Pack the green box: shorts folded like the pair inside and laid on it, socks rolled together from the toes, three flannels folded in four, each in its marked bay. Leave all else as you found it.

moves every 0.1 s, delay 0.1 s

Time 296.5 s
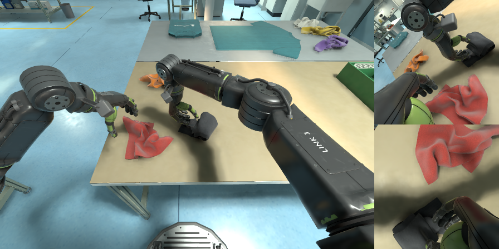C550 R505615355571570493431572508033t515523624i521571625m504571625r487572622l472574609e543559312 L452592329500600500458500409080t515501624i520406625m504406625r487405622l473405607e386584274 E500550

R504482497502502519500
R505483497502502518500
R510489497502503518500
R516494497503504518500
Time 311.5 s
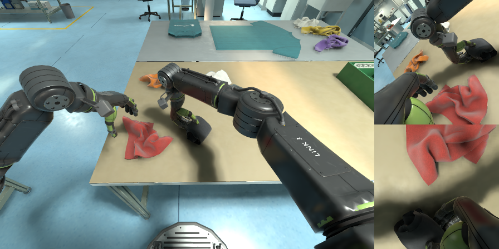C550 R505622353574564480438577516031t515523624i521569626m504569626r487570622l472572609e540564311 L452592329500600500458500409080t515501624i520406625m504406625r487405622l473405607e386584274 E500550

R490489502t500497500i500504500m500504500r500504500l500504500
R495488500502501505500
R499487497503501509500t500495500i500505500m500506500r500505500l500506500e524494507
R503486497503502511500t500495500i500505500m500505500r500505500l500505500e533493506
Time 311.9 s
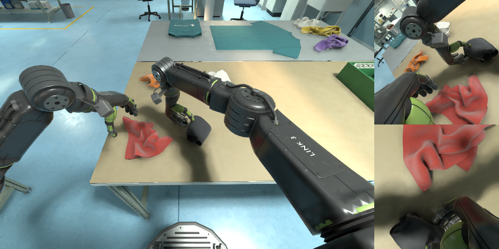C550 R501618353572566481436575517035t515521624i521572626m504572626r487573622l472575609e537562310 L452592329500600500458500409080t515501624i520406625m504406625r487405622l473405607e387584274 E500550

R502486497503502511500t500495500i500505500m500505500r500505500l501505500
R502486497503502512500t500494500i500505500m500505500r500506500l501505500
R501486496503502512500i500504500m500504500l500504500
R502486496503502511500t500494500i500506500m500506500r500506500l500504500
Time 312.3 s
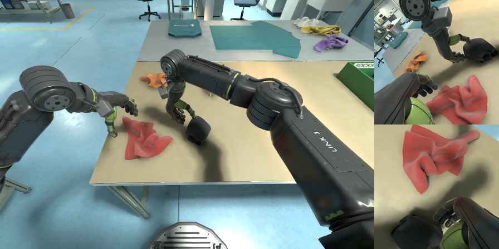C550 R501613353560578483425562522048t515516624i521578626m504578626r487579622l473581609e550560313 L452592329500600500458500409080t515501624i520406625m504406625r487405622l473405607e386584274 E500550

R502487496503502511500l500504500
R506490496504503512500t500494500i500506500m500506500r500506500
R509493495505504513500t500495500l500504500
R511495494505505513500t500494500i500506500m500506500r500505500l500506499
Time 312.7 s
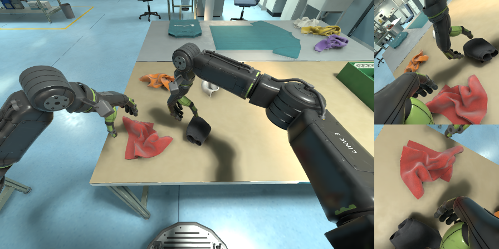C550 R501608352547587485417549527058t515510624i521584626m504584626r487585622l472586609e563561312 L452592329500600500458500409080t515501624i520406625m504406625r487405622l473405607e386584274 E500550

R511496494505505513500t500495500i500505500r500504500l500505499
R511495494505505513500t500494500i500505500m500506500r500506500l500505498
R511495493505505513500t500495500i500505500m500505500r500506500l500504498
R511495493505504513500t500495500i500505500m500505500r500505500l500505498
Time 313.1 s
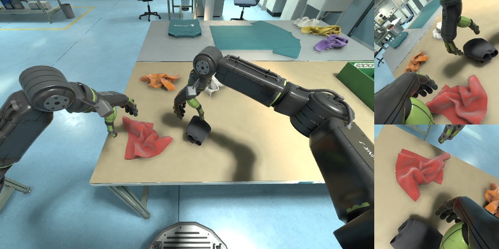C550 R504606350526596491411527537073t515503624i521591626m504591626r487592622l472592608e578565309 L452592329500600500458500409080t515501624i520406625m504406625r487405622l473405607e386584274 E500550

R511496494505504513500t500494500i500506500m500505500r500505500l500506497
R511496494505505513500m500505500r500504500l499506497
R511496494504505512500
R507497496503503507500
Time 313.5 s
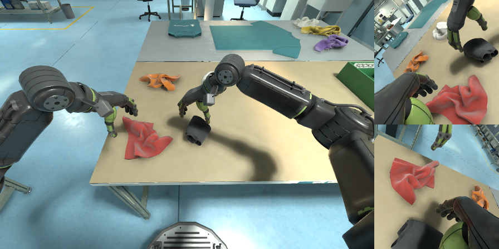C550 R508605347506600498411507545088t515495624i521599626m504598626r487598622l473596606e591570302 L452592330500600500458500409080t515501624i520406625m504406625r487405622l473405607e386584274 E500550

hold
hold
hold
R502509498500499501500t500499500i500501500r500501500
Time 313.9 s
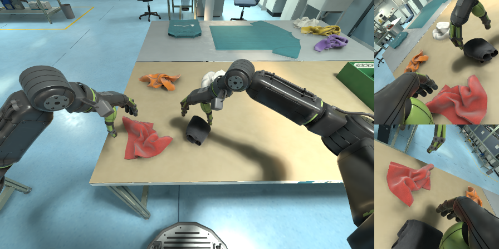C550 R509604347500600500412500547089t515495624i521599626m504599626r487599622l473596606e595572299 L452592330500600500458500409080t515501624i520406625m504406625r487405622l473405607e386584274 E500550

R503518497t500498500i500502500m500501500r500502500l499505498
R504523497501500501500e506509493
R503522497501500502500m500502500r500502500
R503522497l500502499
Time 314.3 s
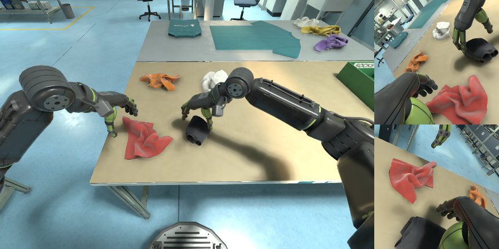C550 R510611346499600501411499547093t514493624i521601626m504600626r487601622l472599605e596575297 L452592330500600500458500409080t515501624i520406625m504406625r487405622l473405607e386584274 E500550

R503522498501500501500
R502518498
R501514498
R501512499
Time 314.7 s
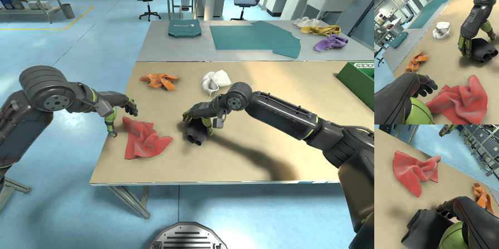C550 R511620346497600502411497546093t514493624i521601626m504601626r487602622l472601604e598579295 L452592330500600500458500409080t515501624i520406625m504406625r487405622l473405607e386584274 E500550

R500512499
R500511499
R500510499
R501506499
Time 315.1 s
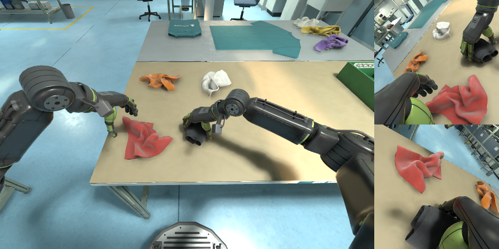C550 R511625346497600502411497546093t514493624i521601626m504601626r487602622l472601604e597582294 L452592330500600500458500409080t515501624i520406625m504406625r487405622l473405607e386584274 E500550

hold
hold
Rt501502500i500498499m500497499r500497500l500498501
Rt501509502i500497501m500499500r500495500l500497502
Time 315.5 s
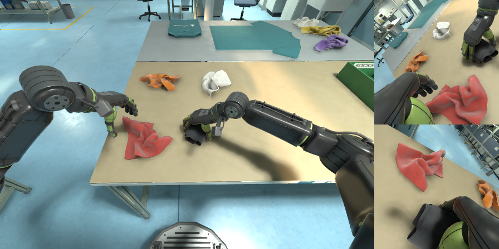C550 R511628346497600502411497546093t514493624i521601626m504601626r487602622l472601604e597583293 L452592330500600500458500409080t515501624i520406625m504406625r487405622l473405607e386584274 E500550

Rt500502500i500499500m500498500r500498500l500499501
Ri500499500
Rt500500499i500499499m500496500r500498500l500499501
hold
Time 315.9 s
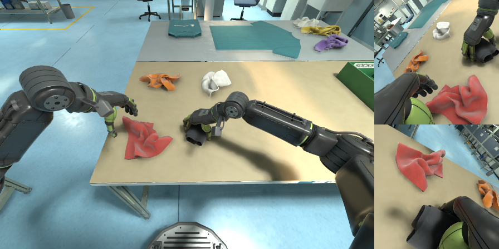C550 R511628346497600502411497546086t515497625i521596627m504599625r487599622l472599605e597583293 L452592330500600500458500409080t515501624i520406625m504406625r487405622l473405607e386584274 E500550

Ri500504498
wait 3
Rt500508501i500505499m500498500r500498500l500501500
Rt500522501i500498501m500494500
Rt501533498i500490501m500491499
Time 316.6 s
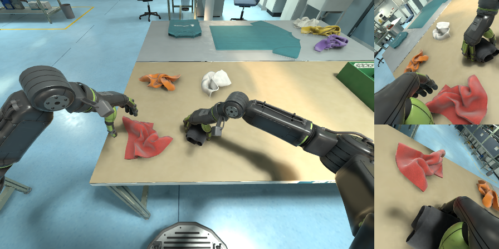C550 R511628346497600502411497546081t515499625i521596627m504595625r487596622l472596607e597583293 L452592330500600500458500409080t515501624i520406625m504406625r487405622l473405607e386584274 E500550

Rt502536494i500483502m500489499r500498500l500498501
Rt502525493i500484498m500487499r500491500l500492503
Rt500509496i500489497m500488499r500485500l500486503
Rt499498500i500498497r500487500l500490502
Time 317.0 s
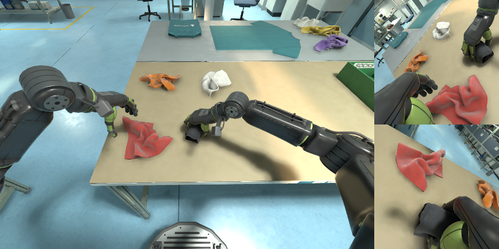C550 R511628346497600502411497546030t517537621i521581628m504583625r487592622l472593608e597583293 L452592330500600500458500409080t515501624i520406625m504406625r487405622l473405607e386584274 E500550

Rt499489503i500502499m500499500r500495500l500497500
Rt499479504i500507500m500507501r500504500l500503500
Rt499474503i500509500m500511501r500508500l501504500
Rt499478501m500509501l500505499
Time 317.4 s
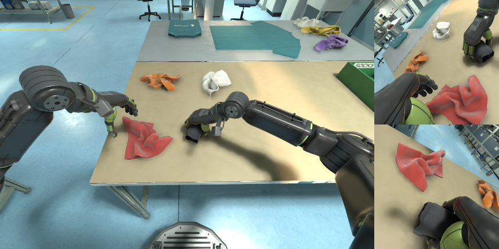C550 R511628346497600502411497546038t516527623i521580626m504579624r487582622l472585610e597583293 L452592330500600500458500409080t515501624i520406625m504406625r487405622l473405607e386584274 E500550

Rt499488500l500503499
hold
Rt500499500
Rt500502500r500495500l500496500
